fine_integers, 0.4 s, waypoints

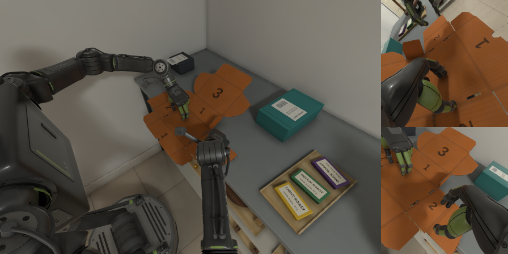R 482 -112 881, -7 32 -94, 92 38 7, 47, tips 15 15 125, 24 78 125, 6 78 126, -10 40 66, -22 39 60. L 519 145 838, 1 2 -100, -9 100 2, 64, tips 15 -8 124, 23 -87 125, 7 -86 125, -10 -40 66, -21 -39 60. Base. Camera 249 -404 1428, 34 56 -75, 81 -58 -7
48175,-11217,88138,-15887,-24058,-3485,4726,1541,1547,12468,2369,7750,12547,619,7795,12550,-1002,4013,6592,-2166,3883,5952,51947,14497,83799,-1392,31279,339,6353,1504,-794,12434,2324,-8690,12534,659,-8606,12505,-1025,-4017,6603,-2100,-3920,5952,0,0,0

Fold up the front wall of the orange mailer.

42040,-7631,87340,-13563,-27726,-6252,4768,1548,1556,12469,2373,7748,12550,619,7858,12546,-1008,4027,6519,-2138,3893,5922,51732,14637,82636,-1398,31340,856,6729,1508,-758,12435,2438,-8947,12537,580,-9082,12707,-1038,-4021,6536,-2116,-3926,5875,-9,18,-3
